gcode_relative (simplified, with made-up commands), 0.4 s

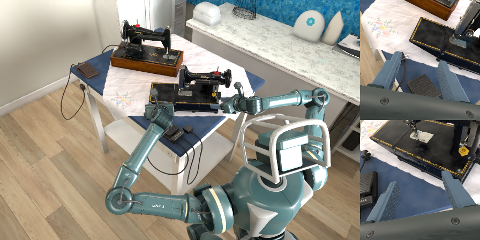R 485 -47 1068, 79 28 -54, 33 -94 -1, 65. L 503 252 1138, 85 -21 -48, -24 -97 0, 55. Base. Camera -252 507 1886, 62 -30 -73, -39 -92 5

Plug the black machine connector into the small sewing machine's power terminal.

T1 G91 G1 X-18.9 Y70.6 Z-50.8 A-1.0 B2.6 C3.1 S64.6
